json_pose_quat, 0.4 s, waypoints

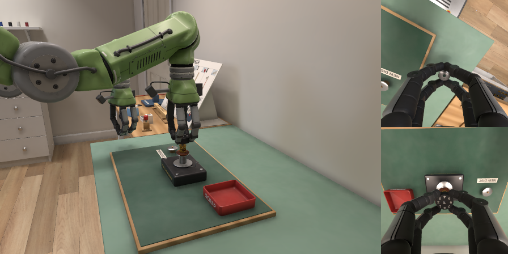R 518 -50 125, 0 0 -100, -2 100 0, 14, tips 19 -15 146, 18 16 146, -18 16 146, -18 -16 146. L 407 230 63, 0 0 -100, -44 90 0, 0, tips 19 4 146, 18 -7 146, -18 -7 146, -18 4 146. Base. Camera 296 -670 369, 35 88 -32, 93 -37 0
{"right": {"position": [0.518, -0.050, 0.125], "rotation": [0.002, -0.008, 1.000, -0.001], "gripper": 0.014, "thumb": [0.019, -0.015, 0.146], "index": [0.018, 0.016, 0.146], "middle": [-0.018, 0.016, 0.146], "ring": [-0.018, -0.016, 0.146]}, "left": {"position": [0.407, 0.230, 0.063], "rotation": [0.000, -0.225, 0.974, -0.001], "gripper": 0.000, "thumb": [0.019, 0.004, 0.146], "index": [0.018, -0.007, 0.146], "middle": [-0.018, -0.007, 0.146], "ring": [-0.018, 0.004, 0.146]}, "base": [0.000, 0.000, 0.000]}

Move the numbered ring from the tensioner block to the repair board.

{"right": {"position": [0.500, -0.077, 0.161], "rotation": [0.001, -0.008, 1.000, -0.001], "gripper": 0.000, "thumb": [0.019, -0.007, 0.143], "index": [0.018, 0.003, 0.141], "middle": [-0.018, 0.003, 0.141], "ring": [-0.018, -0.004, 0.141]}, "left": {"position": [0.407, 0.230, 0.064], "thumb": [0.019, -0.005, 0.141], "index": [0.018, 0.007, 0.139], "middle": [-0.018, 0.006, 0.140], "ring": [-0.018, -0.010, 0.139]}}
